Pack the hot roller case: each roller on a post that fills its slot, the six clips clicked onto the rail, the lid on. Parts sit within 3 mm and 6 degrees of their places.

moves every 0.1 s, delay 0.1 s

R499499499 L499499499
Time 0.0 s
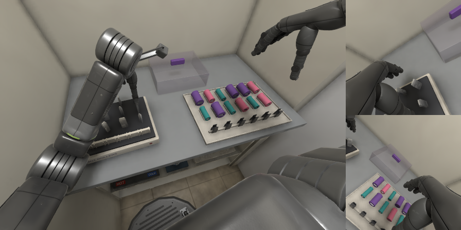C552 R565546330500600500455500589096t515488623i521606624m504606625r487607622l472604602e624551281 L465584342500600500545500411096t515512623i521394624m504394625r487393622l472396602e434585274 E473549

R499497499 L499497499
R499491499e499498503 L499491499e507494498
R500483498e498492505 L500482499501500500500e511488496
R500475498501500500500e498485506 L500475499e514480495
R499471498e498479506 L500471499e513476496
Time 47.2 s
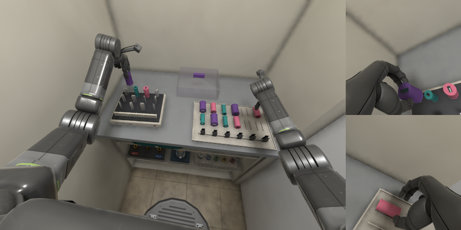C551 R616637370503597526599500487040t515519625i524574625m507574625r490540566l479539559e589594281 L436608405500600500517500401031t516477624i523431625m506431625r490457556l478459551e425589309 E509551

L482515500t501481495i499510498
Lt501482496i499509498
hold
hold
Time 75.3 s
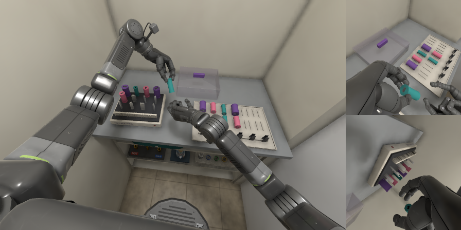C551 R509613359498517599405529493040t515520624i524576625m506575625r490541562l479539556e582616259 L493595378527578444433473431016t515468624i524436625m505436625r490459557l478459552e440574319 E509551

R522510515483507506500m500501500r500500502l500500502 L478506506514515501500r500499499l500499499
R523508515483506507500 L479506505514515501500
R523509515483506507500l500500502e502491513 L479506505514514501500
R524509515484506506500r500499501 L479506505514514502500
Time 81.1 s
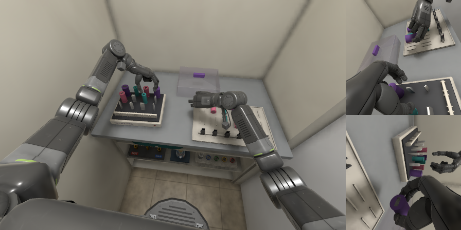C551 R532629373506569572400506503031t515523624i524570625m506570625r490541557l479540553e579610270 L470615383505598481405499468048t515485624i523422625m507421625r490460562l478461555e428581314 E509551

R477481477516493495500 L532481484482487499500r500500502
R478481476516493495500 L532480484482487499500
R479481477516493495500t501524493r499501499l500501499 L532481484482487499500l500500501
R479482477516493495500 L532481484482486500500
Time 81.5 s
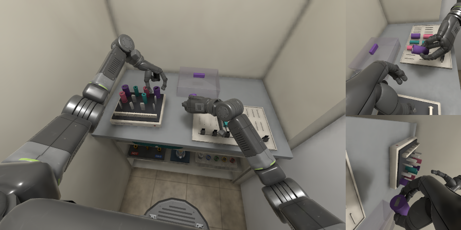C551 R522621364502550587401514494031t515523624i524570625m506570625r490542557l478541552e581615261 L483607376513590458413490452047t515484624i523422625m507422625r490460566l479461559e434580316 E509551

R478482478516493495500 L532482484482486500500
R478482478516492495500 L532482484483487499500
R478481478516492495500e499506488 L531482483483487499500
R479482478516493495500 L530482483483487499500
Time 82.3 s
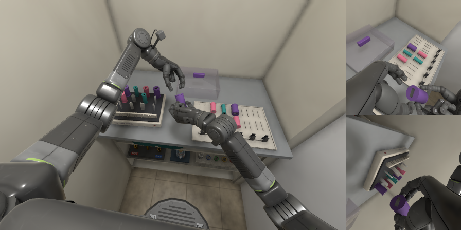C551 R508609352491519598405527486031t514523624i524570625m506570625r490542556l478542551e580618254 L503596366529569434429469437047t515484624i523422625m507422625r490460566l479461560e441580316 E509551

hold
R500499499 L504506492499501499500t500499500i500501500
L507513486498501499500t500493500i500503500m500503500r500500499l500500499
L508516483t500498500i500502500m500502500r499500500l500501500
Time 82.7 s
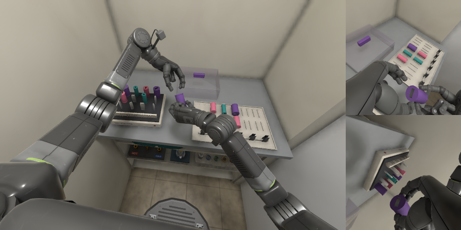C551 R508609352491519598405527486031t514523624i524570625m506570625r490542556l478542551e581618254 L503598365529569433429469437046t515484624i523423625m507422625r490460566l479461560e441583315 E509551

L505511487t500494499i500504499m500503499r500500499l500500499
L502506492t500502500i501500500m499500500r500500501l500500501
R500499499501500500500 L501502496
Lm500499501
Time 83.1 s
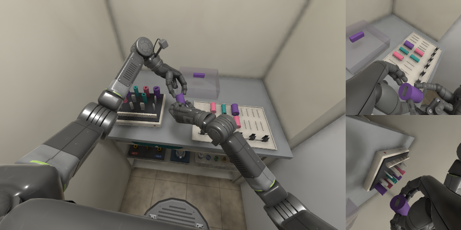C551 R508609352491519598405527486031t514523624i524570625m506570625r490542556l478542551e581618254 L505602361529568432428468438039t515480624i524425625m506425625r490460566l478461559e441587313 E509551

Lt500498500i500503500m500502500
Lt500495500i500505500m500505500
Li500505500m500505500
Lt500496500i500505500m500505500
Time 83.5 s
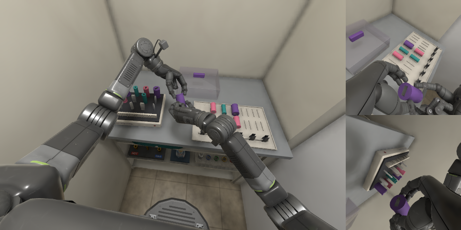C551 R508609352491519598405527486031t514523624i524570625m506570625r490542556l478542551e581618254 L505602361529568432428468438036t515479624i524428625m506428625r490460566l478461560e441587313 E509551

Lt500501500i499505500m500505500
Lt500495499i499503499m500502499r500500499l500500499
Lt501485497i499506498m500505498r500500497l501500497
Lt502474493i499510497m500508496
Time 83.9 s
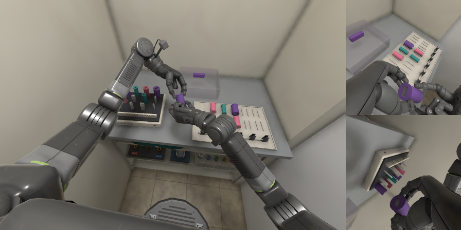C551 R508609352491519598405527486031t514523624i524570625m506570625r490542556l478542551e581618254 L505602361529568432428469438033t515479624i524431625m506430625r490460566l478461560e441587313 E509551

Rt502518496i499490498m500491497r500501500 Lt503474492i499511497m500510496r500500497
Rt500506499i500497499m500497499 Lt502475492i498513497m500512496r500500497l501500497
R500499498t500499500i500501500m500501500r500499500 Lr500500497
R500500498t500499500i500502500r500499500 Lt502476493r500500497
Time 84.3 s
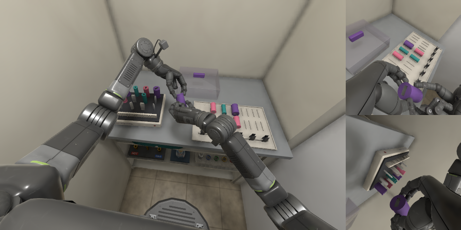C551 R508609352491519598405527486034t514522624i524571625m506571625r490543556l478542551e581618254 L505602361529568432428468438030t515476624i524431625m506430625r490460561l479461555e441587313 E509551

R501500497t500501500i500501500 L500498500r500500497l500500498
R502502493t500501500m500501500 L498495503
R503503489t500497500i500503500m500504500 L497491507r500499497l500500498
R504507484t501492500i500508500m500508500r500499502l500498503 L494485512e500480510
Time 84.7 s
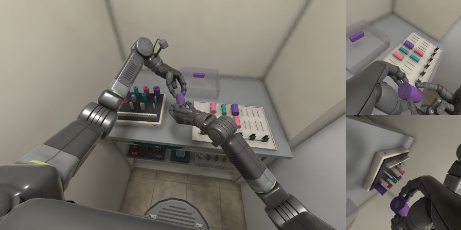C551 R509610350491519598405527486037t514521624i524573625m506573625r490542556l478542551e581619252 L505601362529568432428469438030t515476624i524431625m506430625r490460558l479461553e441585314 E509551

R508509482499501500500t501497500i500503500m500502500r500499506l500499503 L492483515501501501500e498474512
R521511489493503502500t501501500i500499500r500499505l500499503 L489487517507501502500r499499499l500499499e494478510
R536512499486506504500l501498504 L487497515512502504500e491489504
R546512507482508506500r500500502 L486503513516502506500
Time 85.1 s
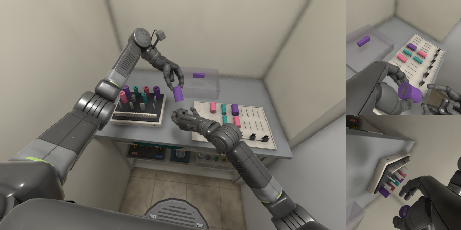C551 R516615346494526596404524488041t515519624i524575625m506575625r490540561l478540555e586619247 L501597369526573437428471437030t515476624i524431625m506430625r490459557l479460552e439578317 E509551

R548513509481509506500r500500502l501499503 L485505512517502507500r500498499l500499499
R548512509481509506500r500500502l501500503e518490502 L485504512518502506500
R547512508481509506500r500500502 L484504512518502506500
R547512507481509506500r500500502l500500502 L485505512517502506500
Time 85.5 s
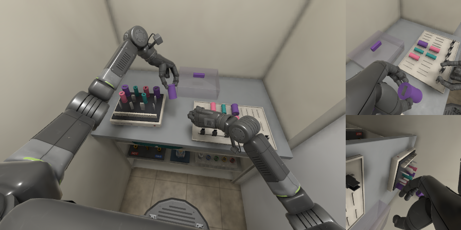C551 R534621349501549587401513494040t515519624i524574625m506575625r490540564l479539559e593615248 L495600374518587455428480433030t515476624i524431625m506430625r490457556l478459551e434579316 E509551

R547512508481509506500r500500502 L485505511517502506500
R548512509480509506500 L485505511517502506500
R548513509480509506500r500500501 L485505512517502506500
R548513509481509506500 L485506512517502506500
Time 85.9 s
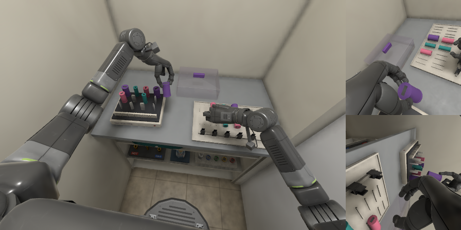C551 R552626352506570572400505503040t515519624i524574625m506575625r490540566l478539560e600610251 L489602380510596474428489432030t515476624i524431625m506430625r490457556l478459551e429580315 E509551

R547514509482509506500e507489512 L485506512517502506500
R537520507485507504500 L485505511517502506500
R524525504490505503500 L486505510516502506500
R512521501495503501500 L490503507511502504500
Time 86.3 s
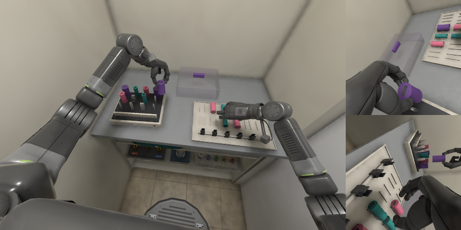C551 R566633355507582557401500511040t515519624i524574625m506575625r490540566l478539560e602607254 L484605385503600493427497432030t515476624i524431625m506430625r490457556l478459551e425582313 E509551

L495501502
hold
R499499499500500500500
hold
hold
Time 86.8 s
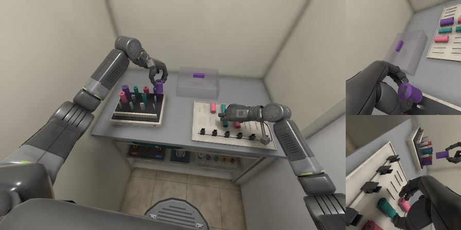C551 R568637355507584554401500513040t515519624i524574625m506575625r490540566l478539560e601607254 L482606386500600500426500433030t515476624i524431625m506430625r490457556l478459551e422583311 E509551

hold
R500498499
hold
R500498499
hold
R499498500
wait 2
Le504504499
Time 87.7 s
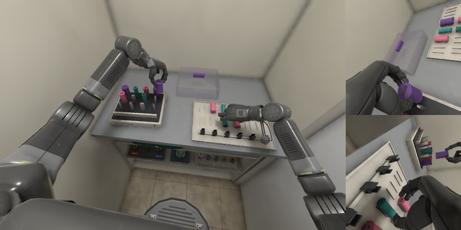C551 R568637355507584554401500513040t515519624i524574625m506575625r490540566l478539560e601607254 L482606386500600500426500433030t515476624i524431625m506430625r490457556l478459551e422583311 E509551

L500498499501500500500e513511498
Le521517496
Le526518496
Le528517496
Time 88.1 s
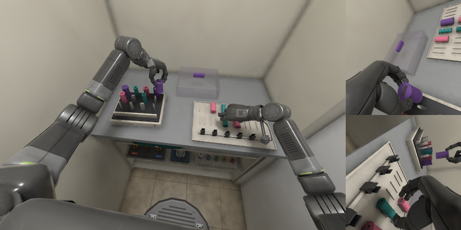C551 R568637355507584554401500513040t515519624i524574625m506575625r490540566l478539560e601607254 L482606386500600500426500433030t515476624i524431625m506430625r490457556l478459551e428589310 E509551

Le529515496
Le530513496
L499499499e527510496
Le517505498
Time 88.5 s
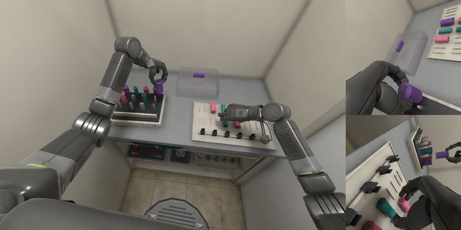C551 R568637355507584554401500513040t515519624i524574625m506575625r490540566l478539560e601607254 L482605386500600500426501433030t515476624i524431625m506430625r490457556l478459551e439594308 E509551

hold
L499499499
hold
hold
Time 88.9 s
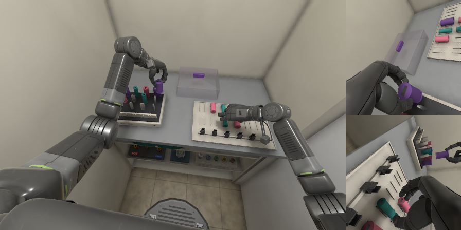C551 R568637355507584554401500513040t515519624i524574625m506575625r490540566l478539560e601607254 L482606386500600500426500433030t515476624i524431625m506430625r490457556l478459551e441594308 E509551

L479500502
L458501504
L441501506
L440501506
L441501506
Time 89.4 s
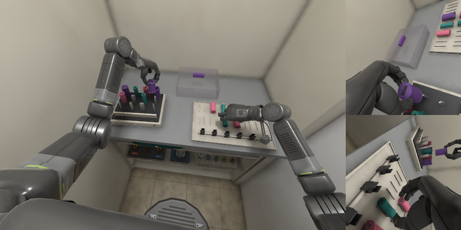C551 R568637355507584554401500513040t515519624i524574625m506575625r490540566l478539560e601607254 L467606388500600500426500433030t515476624i524431625m506430625r490457556l478459551e431593307 E509551

L444503506
L454510505
L467517503
L482515501
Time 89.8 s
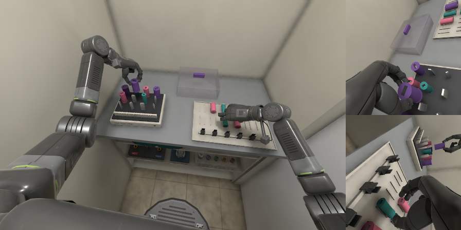C551 R568637355507584554401500513040t515519624i524574625m506575625r490540566l478539560e601607254 L448609391500600500426500433030t515476624i524431625m506430625r490457556l478459551e423592306 E509551

hold
L500500499
hold
hold
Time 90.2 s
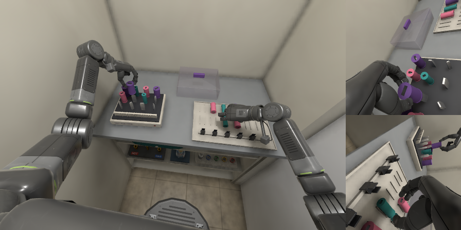C551 R568637355507584554401500513040t515519624i524574625m506575625r490540566l478539560e601607254 L445612391500600500426500433030t515476624i524431625m506430625r490457556l478459551e422592306 E509551

hold
hold
Re489508501
Re477516502
Re467520503
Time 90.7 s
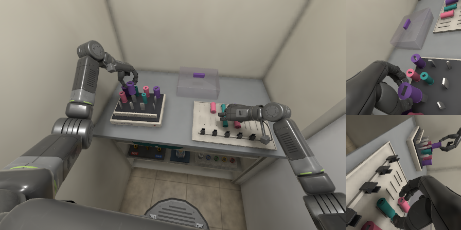C551 R568637355507584554401500513040t515519624i524574625m506575625r490540566l478539560e598610254 L445612391500600500426500433030t515476624i524431625m506430625r490457556l478459551e422592306 E509551

Re465518504
Re464516505
Re464514507
Re473509506
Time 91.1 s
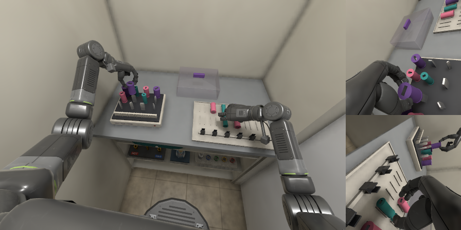C551 R568637355507584554401500513040t515519624i524574625m506575625r490540566l478539560e585616256 L445612391500600500426500433030t515476624i524431625m506430625r490457556l478459551e422592306 E509551

hold
hold
hold
R501512502t500505500i500496500m500495500 L500502498499499499500
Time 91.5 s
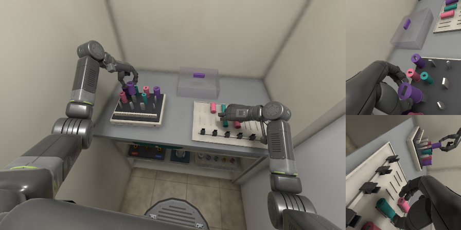C551 R568637355507584554401500513040t515519624i524574625m506575625r490540566l478539560e581617256 L445612391500600500426500433030t515476624i524431625m506430625r490457556l478459551e422592306 E509551

R502524505 L500506497498498498500
R501531504t500502500i500499500m501500500 L500509497
R501525502t500510498i499495499m500496499r500500499l501500499 L500508498
R500517499t500502500i500499500m500499500r500500501l501500500 L500508498
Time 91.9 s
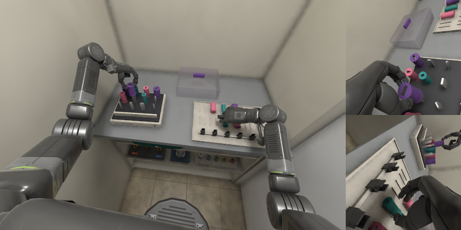C551 R568645357507584554401500513033t515523624i524571625m506572625r490540566l478539560e580618256 L445615390502600499427500432030t515476624i524431625m506430625r490457556l478459551e422594305 E509551

R500510499t500508498i499495499m500495499r500500498l500500498 L500509498
R500504499500500500500t500500501i500498501m500498501r500500501l500500501 L501515498
Rt500501501i500497501m500496501 L500521499
R500499499t500496501i501497501m500496501r500500501l500500501 L500525499
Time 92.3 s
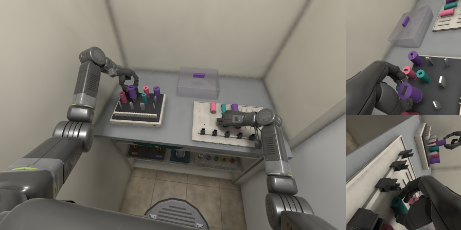C551 R568649357507584554401500513024t515528624i523567625m506567625r490540565l479539559e580618256 L445620390502600499427500432030t515476624i524431625m506430625r490457556l478459551e423596303 E509551

Ri500494500m500495500 L500523500
Rt500497500i500493500m500494500 L500518499
Ri500498500m500494500 L500511499t502481495i499510497m499509497l500499500
Rt500503500i500497499m500498499 L500505498t501494499i500503499m500503499l500499500
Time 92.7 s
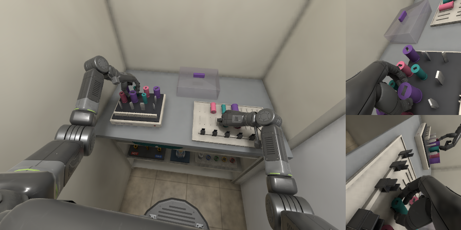C551 R568649357507584554401500513023t515525624i524563626m506562626r490540566l478539560e580618256 L445628390502600498427500432030t515476624i524431625m506430625r490457556l478459551e423598302 E509551

R501497499t501513497i499493497m500495497r500500498l501500498 Lt500501500i500499500m500499500l500501500
R501485499t502522494i498488496m500491495r500500497l501500497 L500498498t500501500i500499500l500501500
R498470498501499500500t502526491i498486495m499488494r500500497e501498504 L499496498t500502500i499498500m500498500
R488463495505495500500t502517495i498490497m499492496r500500497l501500497 L500487498t500502500i500498500m500498500
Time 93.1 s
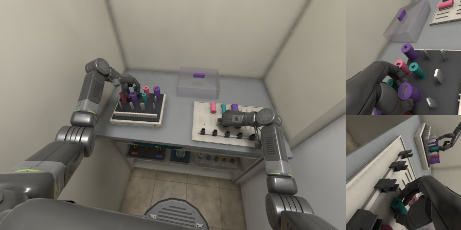C551 R568648357507584554401500513019t515527624i524562625m506561625r490540564l479539558e580618256 L445629390502600499427500432034t515478624i524429625m506429625r490457556l478459551e423598302 E509551

R478466491509491501500m499493497r500500497 L502476497500500499500t500503500i500497500m500497500
R469474487512487502500r500500497l500500498 L510471491498501496500
R466479486513486502500m500493497r500500497l500500498 L519473483495501493500m500499500r500501502l501501502
R464482486513485502500t502518495l500500498 L527478476492502490500r500502506l501501505
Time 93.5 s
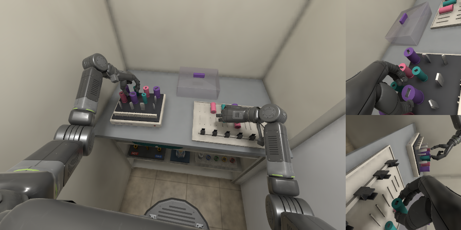C551 R560635354499577564400498501018t515527624i523562626m506560625r490540560l479539555e579619253 L447622388505600497427501432040t515481624i524426625m506425625r490457556l478459551e423597302 E509551

R465483487514485502500r500501497l500501498 L531480474490502489500i499500500r500501504l501501504
R465483487514485502500l500501498 L533482473490502488500r500501503e515508498
R465483487514485502500t501516495i499490497e497504492 L534482472490502488500r500500502l500500502
R465483487514485502500r500501499l500501499e503502493 L534484471490502488500
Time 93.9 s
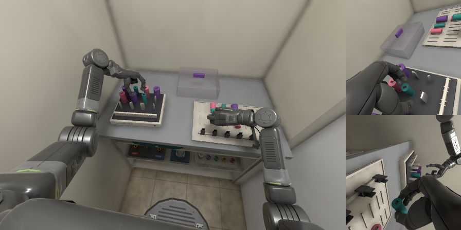C551 R545628350484565575402498482018t515528624i523562626m506561625r490541557l479540552e577622249 L459614379519597485426504433040t515481624i524426625m506425625r490459561l478461555e428600301 E509551

R465483487514485502500t501518495l500501499 L533483472490502488500r500500502
R465483487514485502500t502517495r499501499 L534483472490502487500r500500502l501500502
R465483487514485502500r499501499l500501499 L533483472490502487500r500500502e512508494
R465483488514485502500t502518495e496501500 L533484472490503488500r500500502e507508493
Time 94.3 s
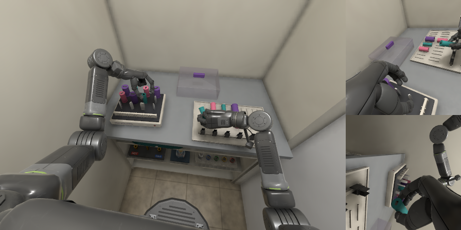C551 R532621346468550580407500463018t514527624i524561626m506561625r490542556l478541551e576622248 L472608368533590473425508434040t515481624i523426625m506425625r490459564l478461558e433604299 E509551

R464483488514485502500t502517496r500501499e504498503 L532484472490502488500r500500502l500500502e502507493
R464483488514485502500e504498505 L533484472490502488500e502508492
R465483488514485502500t502518494r500501500 L533483472490502488500r500501501e501508492
R465482488514485502500t502518494e495498508 L534483472490502488500e503508491
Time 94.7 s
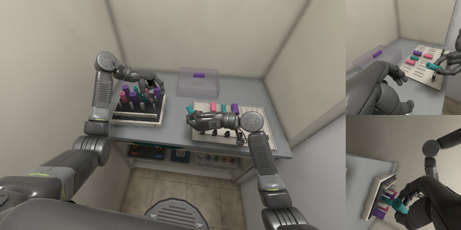C551 R518615341452535580416507447018t514527624i524561626m506561625r490543556l478542551e577622249 L485602358545580461425511435040t515481624i523426625m506425625r490459566l478461560e434607297 E509551

R467483489513486501500t502517495m500494498e502496511 L531485473491502488500e502508491
R478488493509490501500e506495509 L521489482494501491500e502506493
R490495496 L510495491497501496500
L502498498
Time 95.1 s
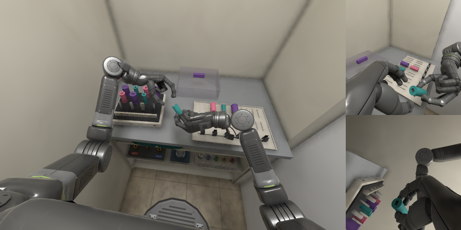C551 R506609338439522576425514436019t514528624i524562626m506561625r490543556l478542551e577620252 L495597349554569452425514436040t515481624i523426625m506425625r490460566l478461560e435609294 E509551

hold
hold
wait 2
R501500499
hold
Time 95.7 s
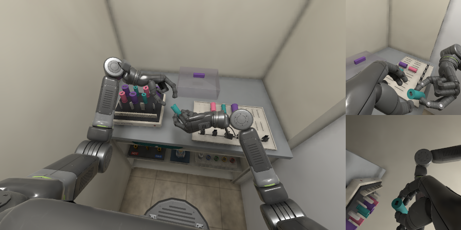C551 R506609338439522576425514435018t514528624i524561626m506561625r490543556l478542551e577620252 L495597349554569452425514436040t515481624i523426625m506425625r490460566l478461560e435609294 E509551

hold
hold
L505508495497498497500t500497500i500503500m500502500
L510516491495497494500t500495500i500505500m500505500e500513483
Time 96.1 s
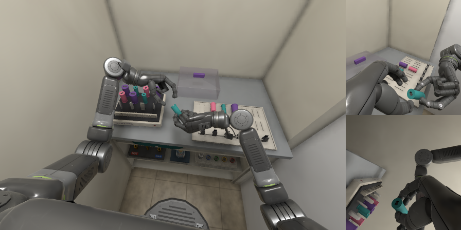C551 R506609338439522576425514435018t514528624i524561626m506561625r490543556l478542551e577620252 L495597349554569452425514436040t515481624i523426625m506425625r490460566l478461560e435609294 E509551

L512518488495497494500e500514481
L510512490t500499500i500501500m501500500
L506506494t500493499i500503499m500503499r500500499l500500499
Lt500499500i500501500m500501500r500499500l501500500
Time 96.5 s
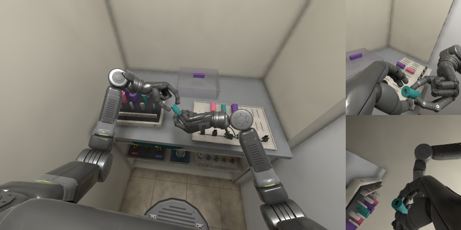C551 R506610338439522576425514435018t514528624i524561626m506561625r490543556l478542551e577621252 L499603345560563450428515433031t515476624i523430625m507429625r490460566l478461560e435614288 E509551

Lt500495499i500503499m500503499l500500499
Rt503517495 Lt501488497i499507499m500506498r500500497l500500497
Lt500498501i500503501m500504501r500501500l500501500
Lt500504501i501502501l500500501
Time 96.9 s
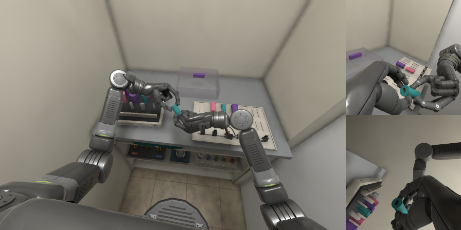C551 R506610338439522576425514435018t515528624i524562626m506561625r490543556l478542551e577621252 L499603345559563450428515433020t515470623i523435625m506434624r490460564l478461558e435614288 E509551

Lt500500501i500499500m500499501r500500502
Lt501486497i499507498m500506498r500499498l500499499
Lt502475492i498511496m499510495r500500497l501500497
Lt502476491i499512496m499511495r500500497l501499497
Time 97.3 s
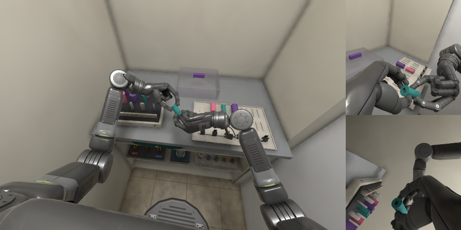C551 R506610338439522576425514435018t515528624i524562626m506561625r490543556l478542551e577621252 L499603345559563450428515433018t515469624i523436625m506436625r490460564l478460558e435614288 E509551

Lt502476491i499512496m499511495r500500497
Rt502513497i499492497m500495498 Lt502477492m500511496r500500497l501500498
R501499498t501504499i500497499m500498499 Ll500500498
Rt500499500i500501500m500501500 Lr500500497l500500498
R501500497t500499500m500502500
